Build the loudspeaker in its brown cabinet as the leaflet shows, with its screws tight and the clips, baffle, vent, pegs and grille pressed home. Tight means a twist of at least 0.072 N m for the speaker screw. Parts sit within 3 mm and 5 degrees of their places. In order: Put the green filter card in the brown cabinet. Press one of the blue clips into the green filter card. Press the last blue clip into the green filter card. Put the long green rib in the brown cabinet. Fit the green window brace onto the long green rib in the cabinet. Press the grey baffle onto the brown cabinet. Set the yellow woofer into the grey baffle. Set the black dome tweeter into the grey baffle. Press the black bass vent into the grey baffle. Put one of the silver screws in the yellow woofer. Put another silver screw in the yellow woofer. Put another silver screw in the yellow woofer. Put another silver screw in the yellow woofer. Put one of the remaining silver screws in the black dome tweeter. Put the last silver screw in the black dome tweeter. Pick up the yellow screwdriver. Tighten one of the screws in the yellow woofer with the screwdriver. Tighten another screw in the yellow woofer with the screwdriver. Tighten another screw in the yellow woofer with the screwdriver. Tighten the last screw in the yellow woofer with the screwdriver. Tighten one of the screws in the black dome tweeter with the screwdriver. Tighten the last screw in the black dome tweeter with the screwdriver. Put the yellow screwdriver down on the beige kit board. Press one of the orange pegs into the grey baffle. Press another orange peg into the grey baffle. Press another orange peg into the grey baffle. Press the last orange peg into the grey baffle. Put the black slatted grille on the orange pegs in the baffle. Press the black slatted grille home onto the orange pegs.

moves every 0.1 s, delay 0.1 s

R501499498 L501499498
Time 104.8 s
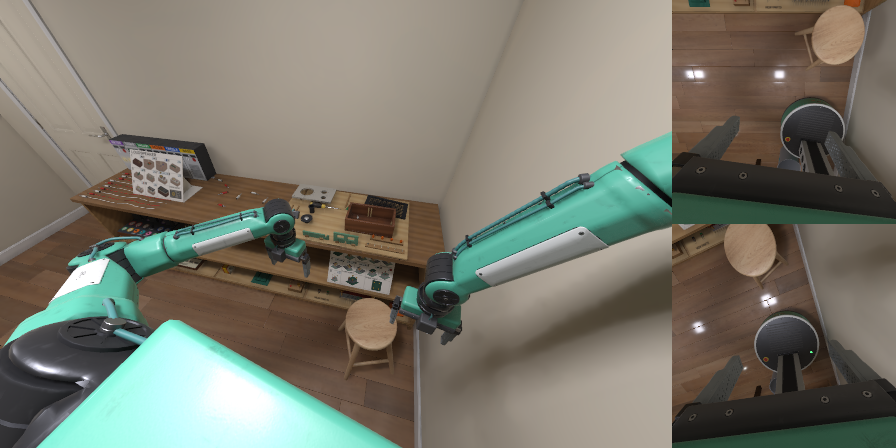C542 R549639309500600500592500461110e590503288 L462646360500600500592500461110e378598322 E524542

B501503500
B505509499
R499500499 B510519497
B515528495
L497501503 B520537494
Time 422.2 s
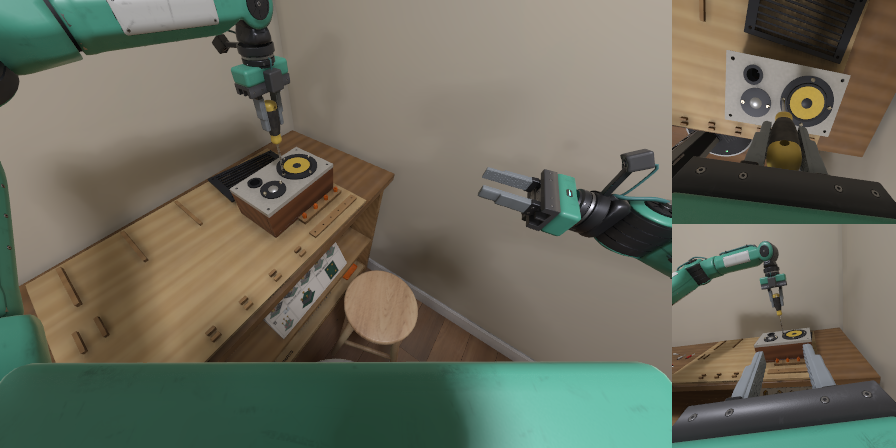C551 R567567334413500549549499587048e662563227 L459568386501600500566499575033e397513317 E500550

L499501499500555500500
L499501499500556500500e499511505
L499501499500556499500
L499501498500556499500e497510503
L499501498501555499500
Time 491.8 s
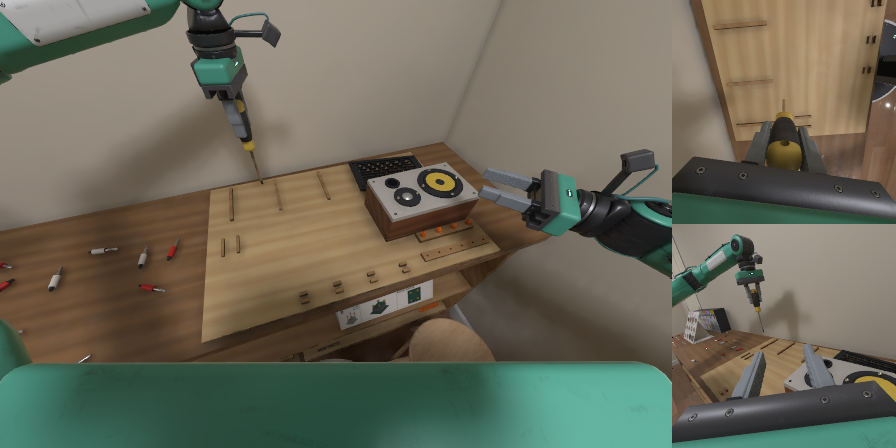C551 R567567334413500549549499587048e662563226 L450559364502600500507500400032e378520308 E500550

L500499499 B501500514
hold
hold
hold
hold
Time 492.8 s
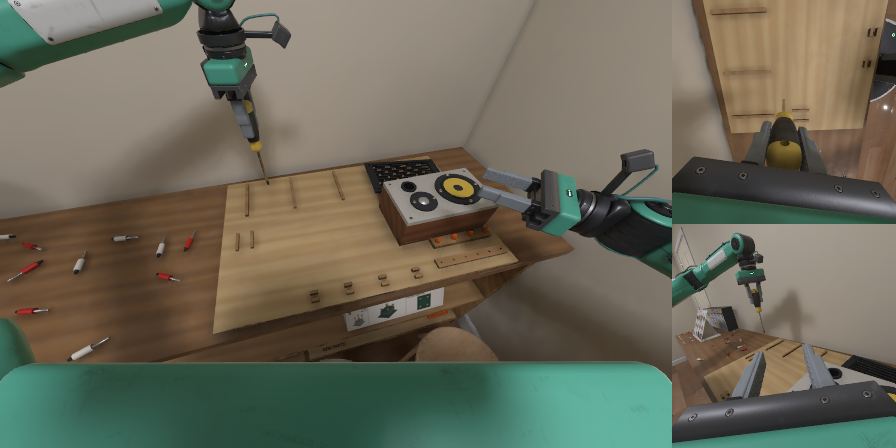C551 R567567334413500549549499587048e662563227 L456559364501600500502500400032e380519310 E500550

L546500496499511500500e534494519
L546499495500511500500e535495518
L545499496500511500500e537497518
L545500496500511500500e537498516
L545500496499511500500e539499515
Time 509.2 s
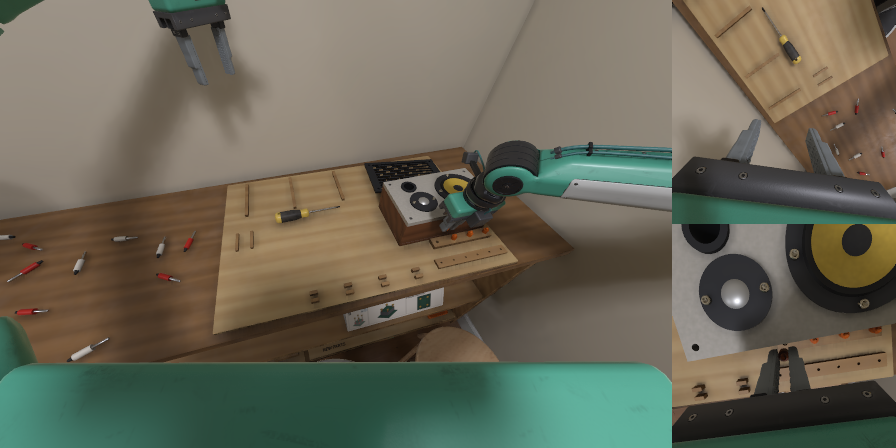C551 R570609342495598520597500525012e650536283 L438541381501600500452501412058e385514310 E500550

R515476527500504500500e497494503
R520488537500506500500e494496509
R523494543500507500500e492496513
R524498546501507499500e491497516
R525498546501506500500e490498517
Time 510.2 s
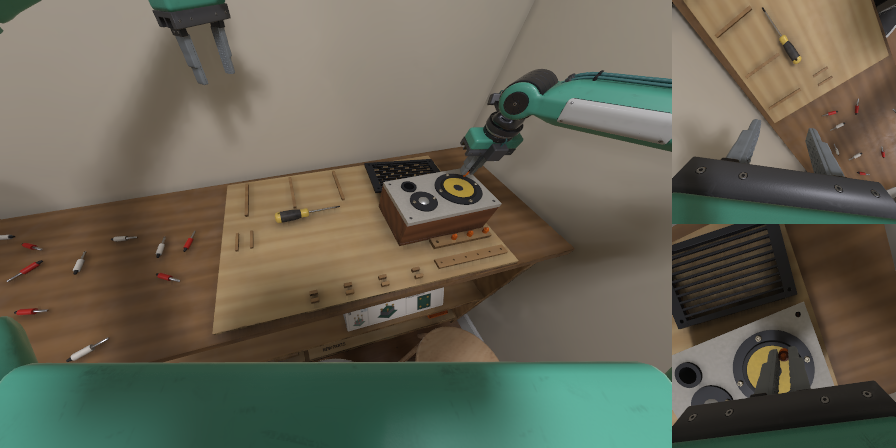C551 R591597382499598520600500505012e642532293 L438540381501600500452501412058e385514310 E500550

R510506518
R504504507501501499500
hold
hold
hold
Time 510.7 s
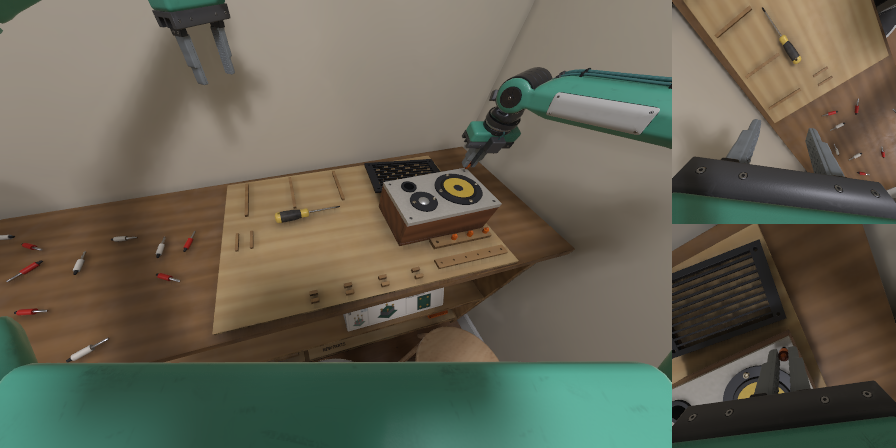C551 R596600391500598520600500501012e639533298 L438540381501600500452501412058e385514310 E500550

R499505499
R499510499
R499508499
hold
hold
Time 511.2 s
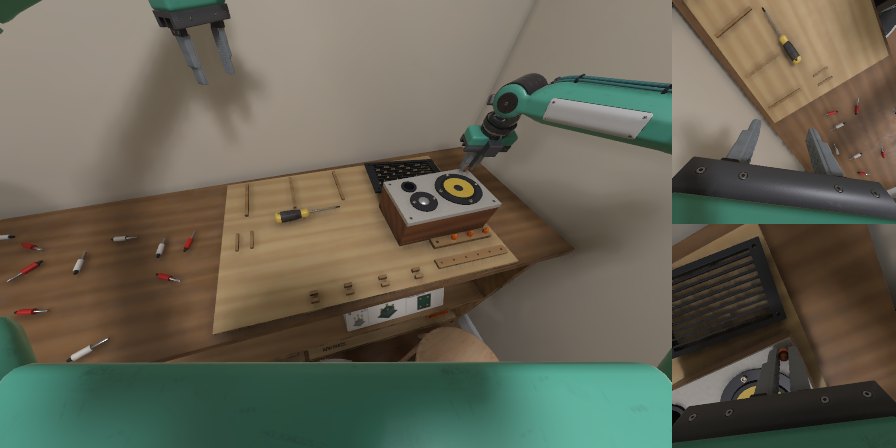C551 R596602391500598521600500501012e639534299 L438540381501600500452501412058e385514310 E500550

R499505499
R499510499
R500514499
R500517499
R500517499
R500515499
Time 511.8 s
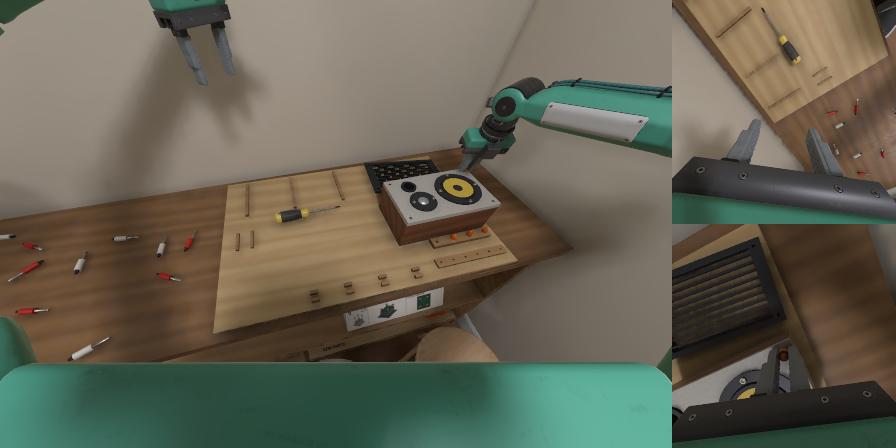C551 R597604392500598522600499501012e640535300 L438540381501600501452501412058e385514311 E500550

R500508499
R500504499
R500500499
R499497499
R499496499
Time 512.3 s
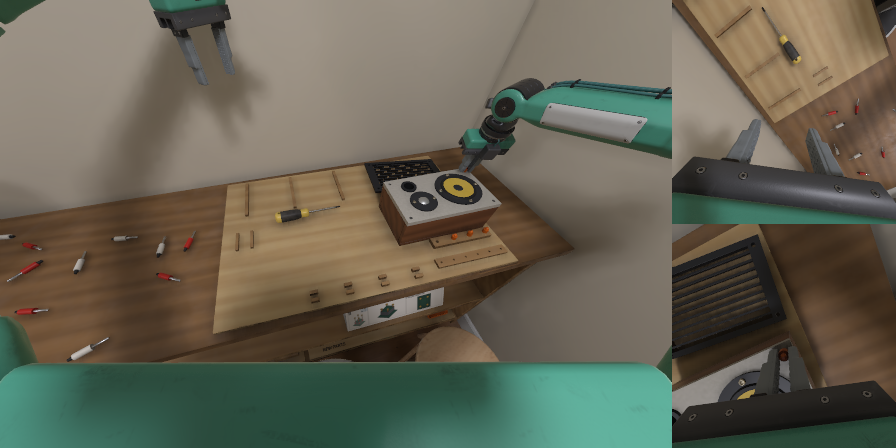C551 R596604392500598521600500501012e639535299 L438541381501600500452501412058e385514311 E500550

hold
hold
hold
R499498499
R499500499500500500511e497498503
R499501499
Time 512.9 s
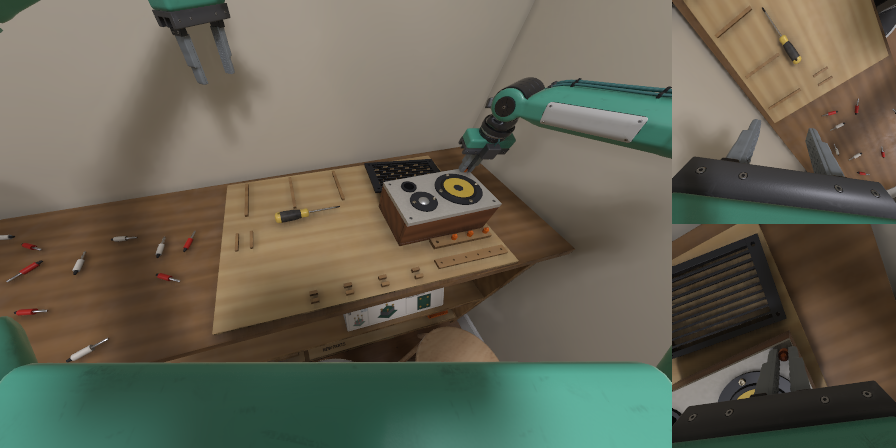C551 R596604391500598520600500501012e639535299 L438540381501600500452501412058e385514310 E500550

hold
hold
R500498498
R500490498
R499483497
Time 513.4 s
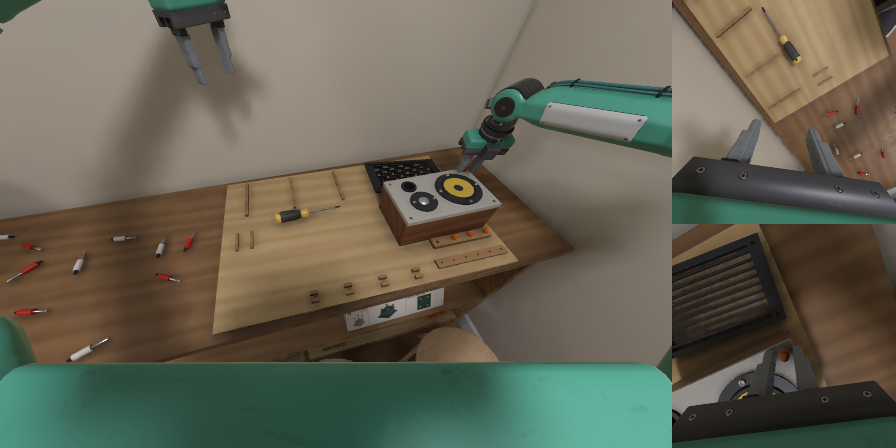C551 R596605391500598520600500501023e639535299 L438540381501600500452501412058e385514310 E500550

R496480488501498500500
R492483476501496500505
R489491462500495500500e513497480
R486499453500493500500e516500476
R484503448500492500500e517504474
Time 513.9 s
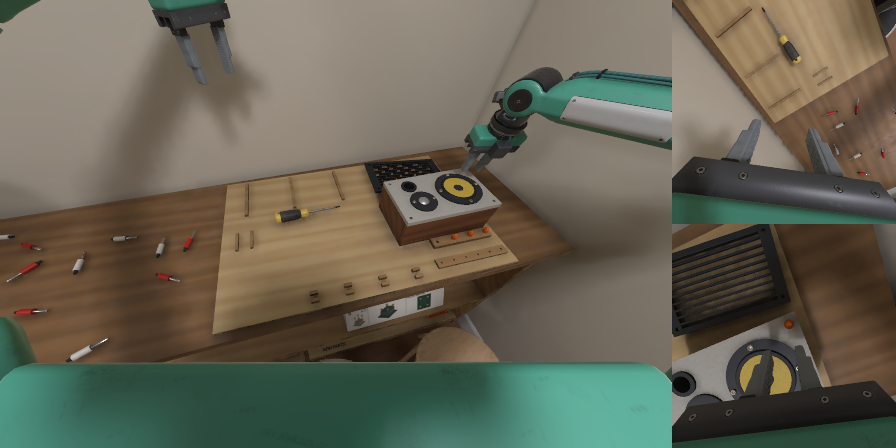C551 R593597380499598521600500506028e643532292 L438540381501600500452501412058e385514310 E500550

R483504447500492500500e516507475
R483505447499492500500e515507475
R483505448499492500500
R485511452499493500500
R487520459500494500500
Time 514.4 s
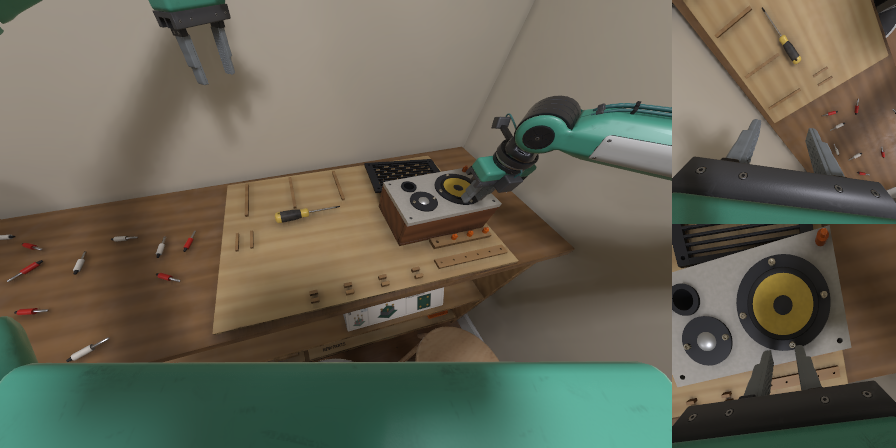C551 R585600353496598521598499521028e652536278 L438540381501600500452501412058e385514310 E500550

R493534476
R497544491e500509505
R499539499
R499526499
R499512498
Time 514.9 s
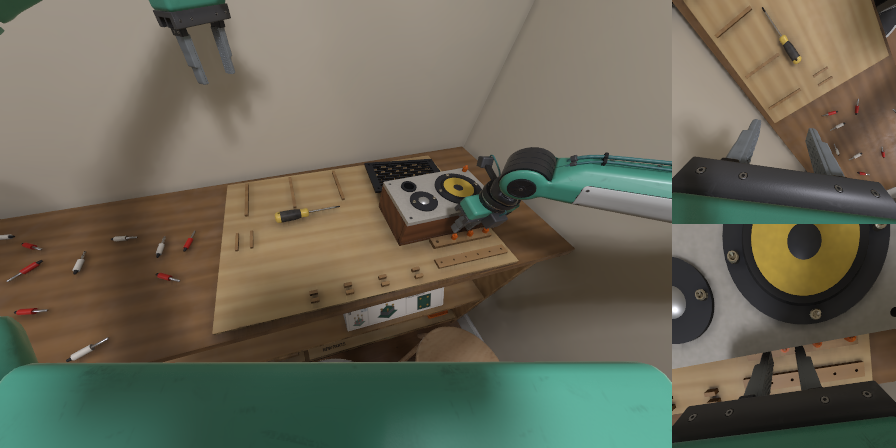C551 R582618345495598521597499525028e654541276 L438540381501600500452501412058e385514310 E500550

hold
R500499499
hold
hold
hold
R499506499499500500500
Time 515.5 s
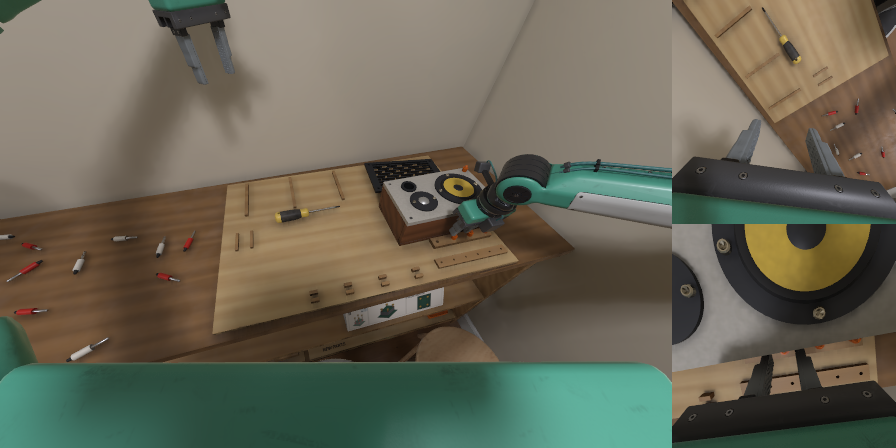C551 R582620345495598521597499525028e654543276 L438540381501600500452501412058e385514310 E500550

R499513499
R499516499
R499514500e500512504
R500508499
R500503499
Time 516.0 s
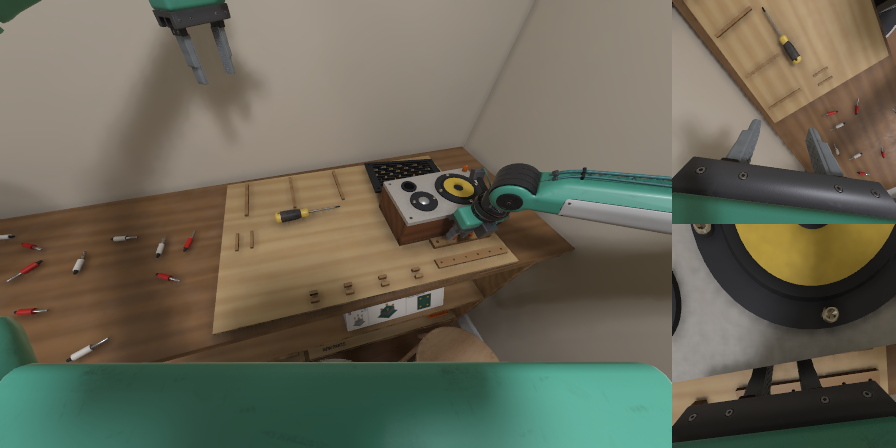C551 R582626345495598520597500525028e654545278 L438540381501600500452501412058e385514310 E500550

hold
hold
R499498499500500500472
hold
R500499499
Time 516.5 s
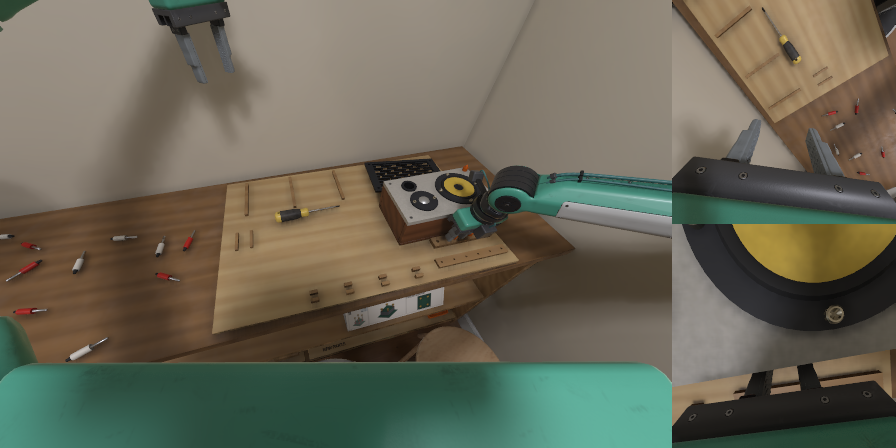C551 R582626345495598520597500525018e654546278 L438540381501600500452501412058e385514310 E500550

hold
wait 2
R499497499
R499490499
R500480499
R500466499
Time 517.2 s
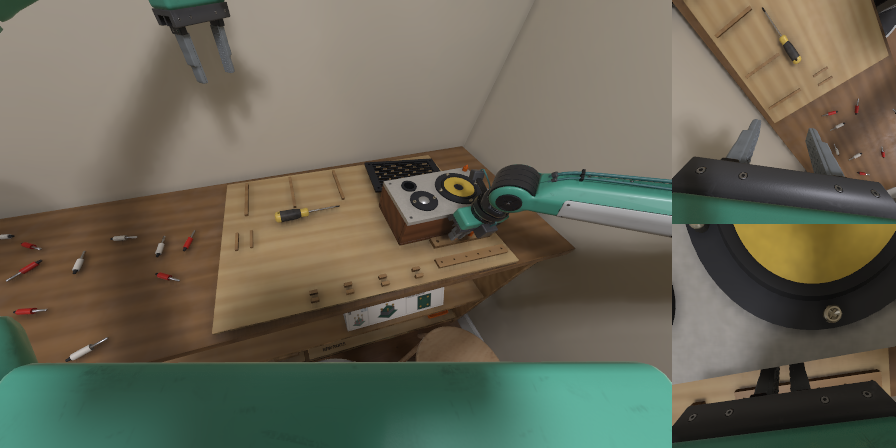C551 R582626345495598520597500525012e654546278 L438540381501600500452501412058e385514310 E500550

R499454499
R496450499e500485497
R491453499e497483503
R478465499500499500500e491482515
R464479498e485483527
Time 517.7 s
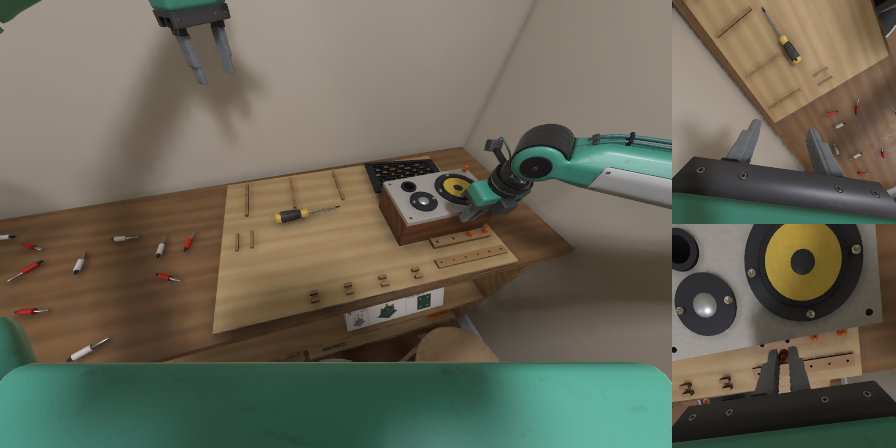C551 R581606345495598520597500525012e654541275 L438540381501600500452501412058e385514310 E500550

R453489499e478481537
R448495498e472481542
R446499498500499500500e469483544
R449500497e468486541
R462503498e474492531
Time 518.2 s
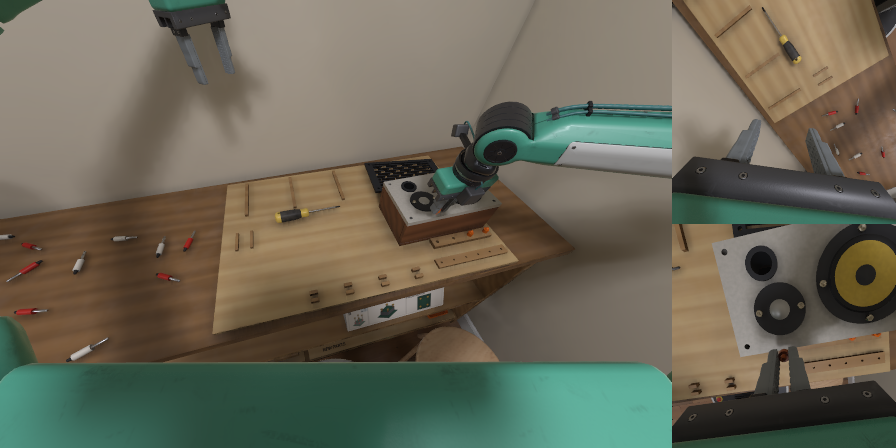C551 R558598344495598520597499526012e643531293 L438540381501600500452501412058e385514310 E500550

R477506498e484498519
R491504499e493501509
R498501499e498501503
hold
hold
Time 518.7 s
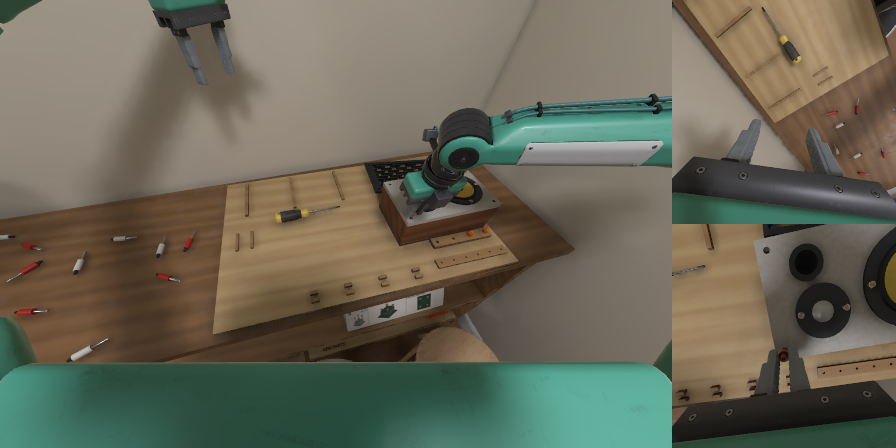C551 R546600344495598520597500526012e635529302 L438540381501600500452501412058e385514310 E500550

R500504499500499500500
R500509499
R501507499
hold
R500501499
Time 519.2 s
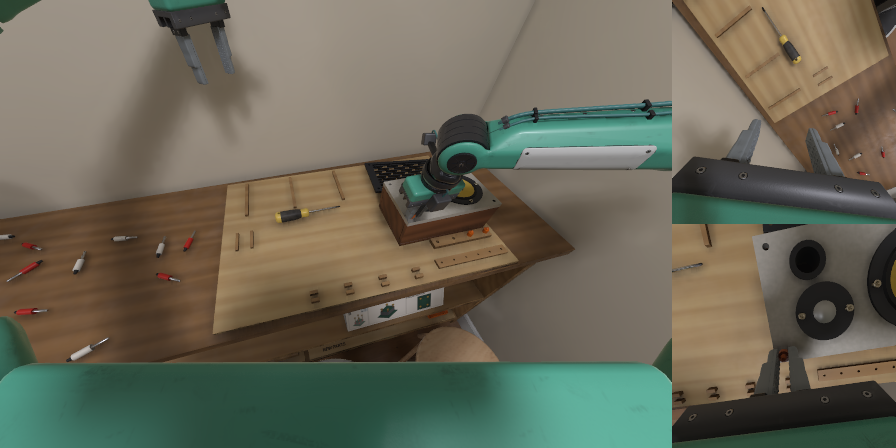C551 R547602344495598520596500527012e635530302 L438540381501600500452501412058e385514310 E500550

hold
hold
R500505499
R500510499
R500514499
R500516499
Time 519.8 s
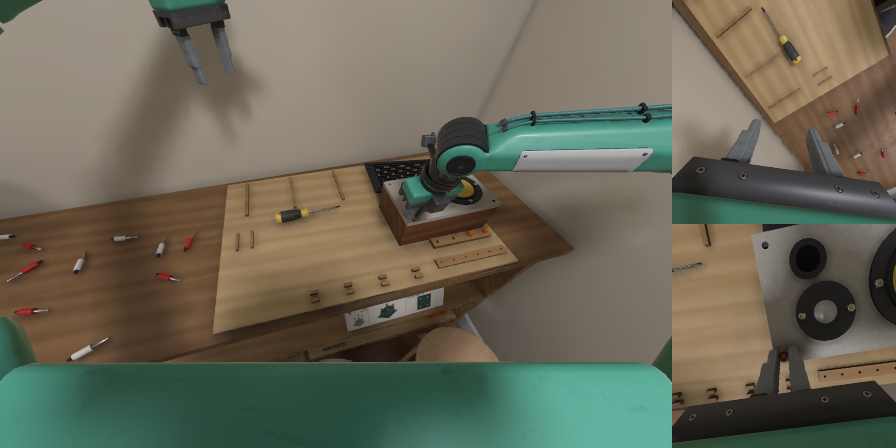C551 R547604344495598521596500527012e635531303 L438540381501600500452501412058e385514311 E500550

R500514499
hold
R500508499
R500504499
R500500499
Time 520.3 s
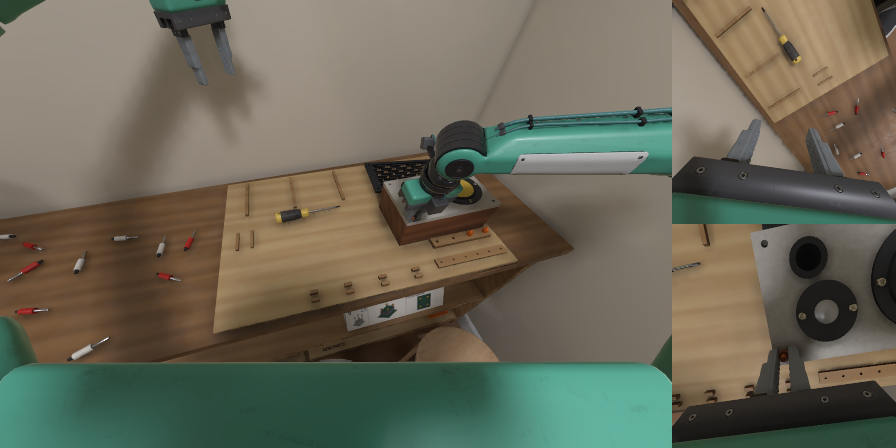C551 R547605345494598521596500527012e635531303 L438540381501600500452501412058e385514311 E500550

R500496499
hold
hold
hold
hold
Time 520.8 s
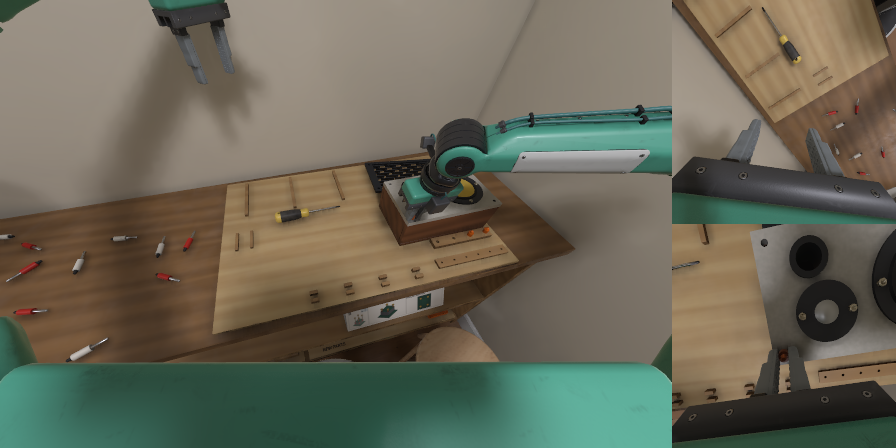C551 R547604344495598519596500527012e635531302 L438540381501600500452501412058e385514310 E500550

R500498499
R500500499501500500511e498497501
R500501499
R500501499500500499500
hold
R500498499
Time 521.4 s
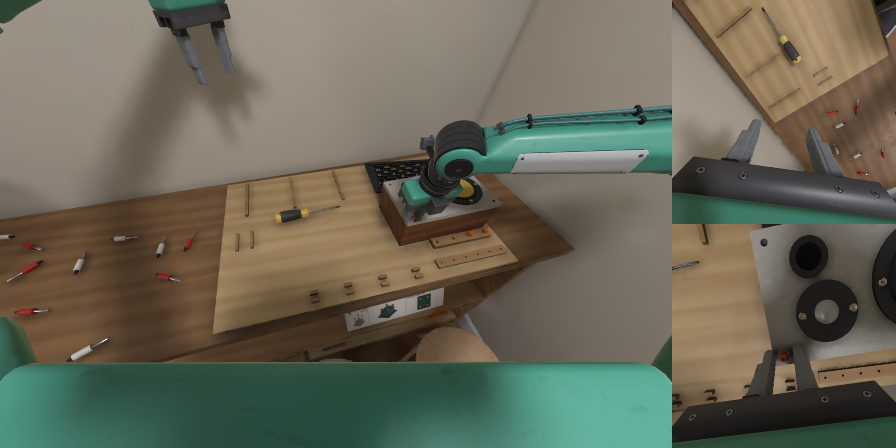C551 R547605344495598520596499527023e635530303 L438540381501600500452501412058e385514310 E500550

R500491499
R502484499
R511481499
R523484500500501501505
R537492502
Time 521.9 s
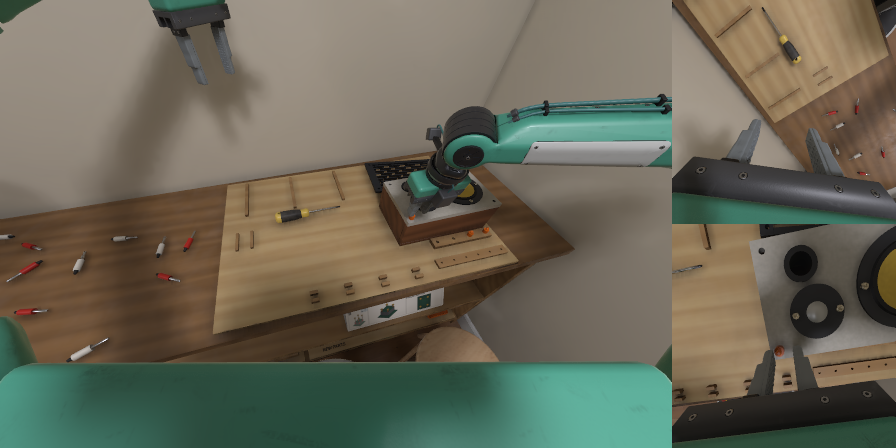C551 R549600344495598520596499527023e636529300 L438540381501600500452501412058e385514310 E500550

R548501503e527513466
R553506503
R554506503
R553505503501501499500
R552506503
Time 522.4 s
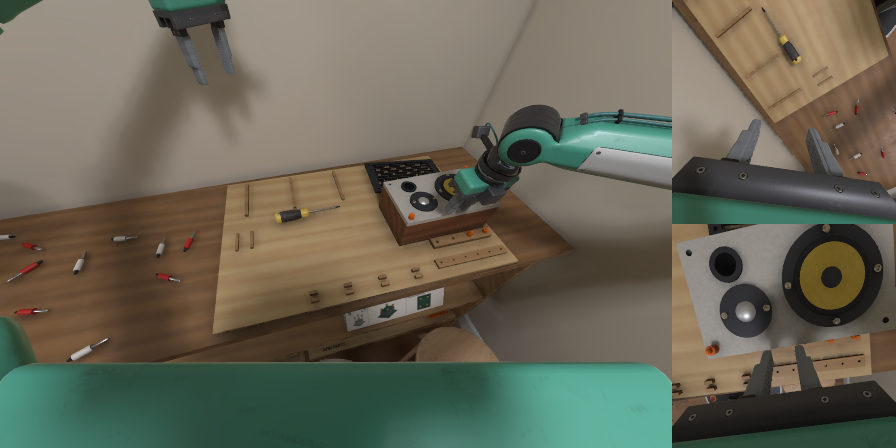C551 R575600346494598520596500526028e650537282 L438540381501600500452501412058e385514310 E500550

R545512502
R537519502500501500500e509512479
R523530501e505509489
R511538501e501508500
R503535499
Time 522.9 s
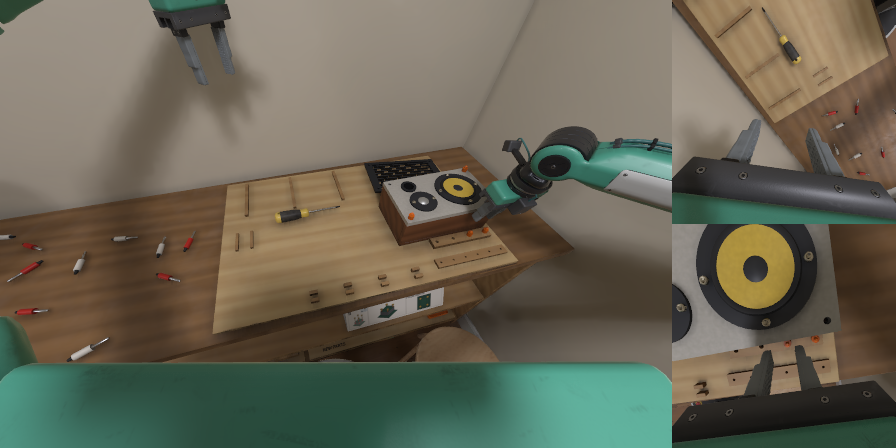C551 R594611348495598520597500525028e657545268 L438540381501600500452501412058e385514310 E500550

R500524499
R499512498
R499503499
hold
hold
R499505499
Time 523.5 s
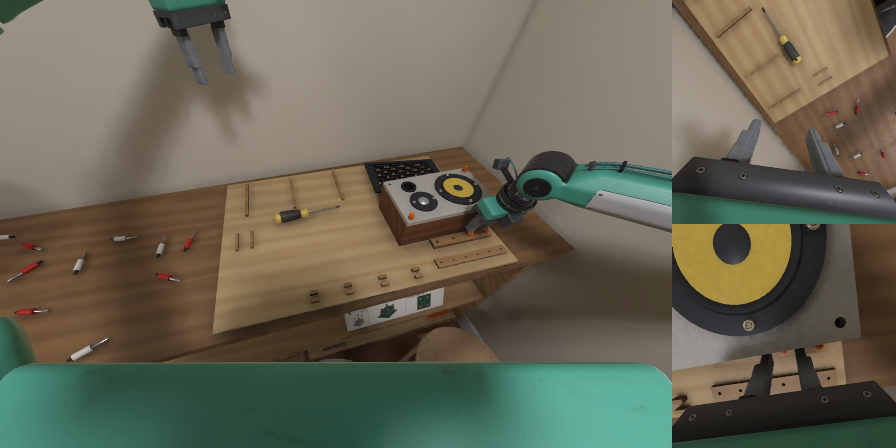C551 R594620348495598520597500525028e658547269 L438540381501600500452501412058e385514310 E500550

R499512499
R499516499
R499514500
R499509499
hold
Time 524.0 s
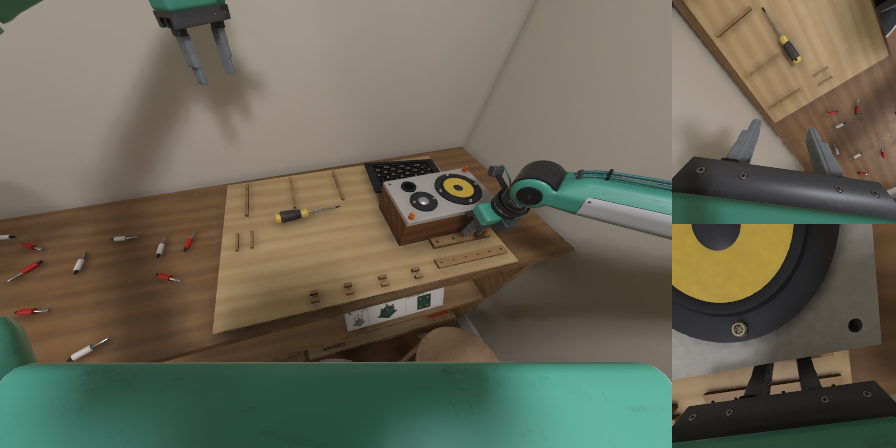C551 R594626348495598520597500525028e657549270 L438540381501600500452501412058e385514310 E500550

hold
hold
R500498499500500500472
hold
hold
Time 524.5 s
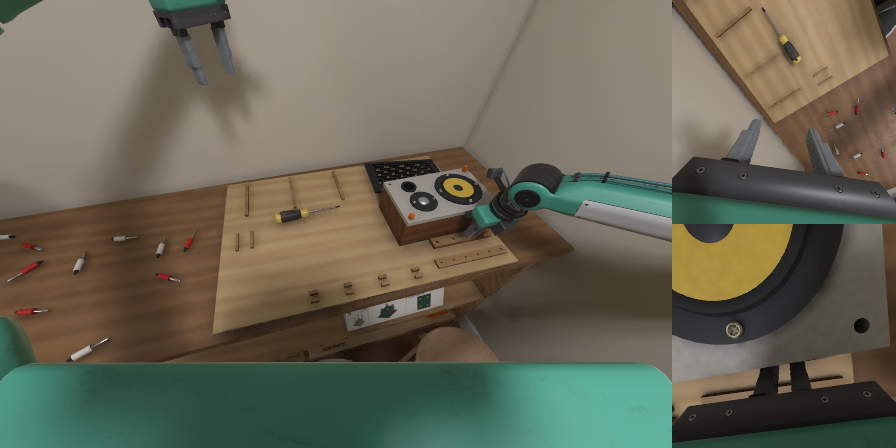C551 R594627348495598520597500525013e657549270 L438540381501600500452501412058e385514310 E500550

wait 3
R499493499
R499484499
R499471499
R499456499e501489495
R499447500e499487498
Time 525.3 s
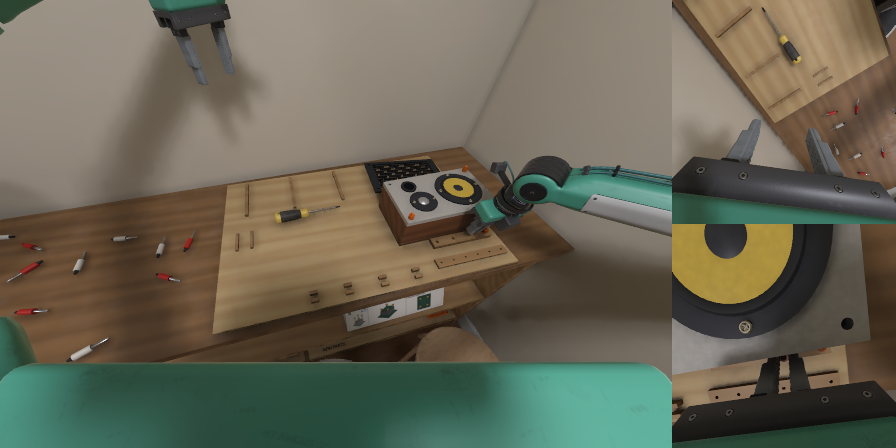C551 R594621348495598521597500525012e658548269 L438540381501600500452501412058e385514310 E500550

R497444501500501500500e497486502
R486455506500504500500e493482514
R469470514500508500500
R455485521500511499500
R449494525500512500500
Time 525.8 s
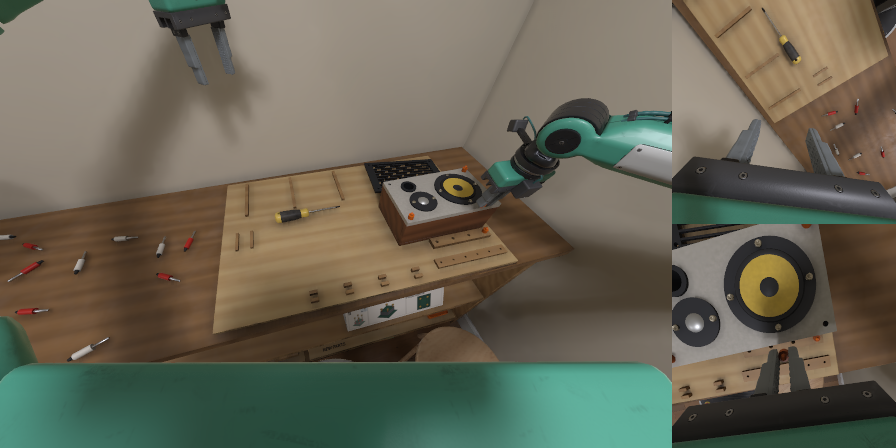C551 R590598350495598521598500521012e655539273 L438540381501600500452501412058e385514311 E500550

R448498525500513500500
R449500524500513500500e461481552
R449500524501513500500e458483549
R449500524501513501500e456487546
R449502524500513501500e454491544
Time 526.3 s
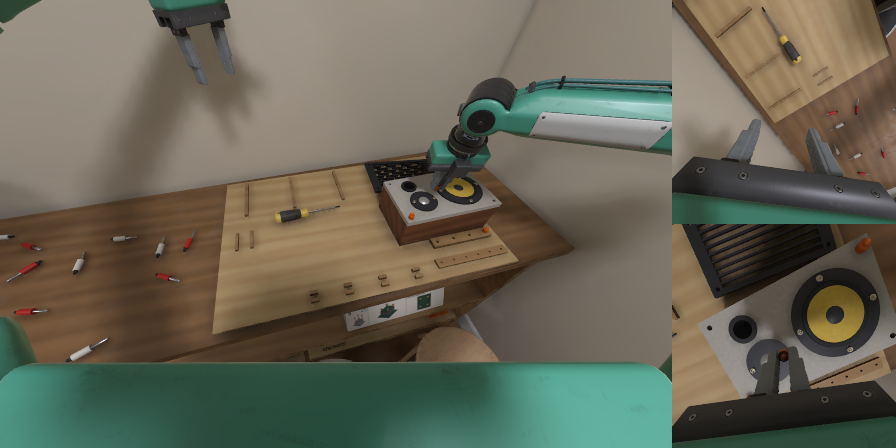C551 R562596364502598521600499496012e636529300 L438540381501600500452501412058e385514310 E500550

R450503524500512500500e453494540
R458505520501510500500e458498532
R472507513501507500500
R486506506501504501500
R496503501
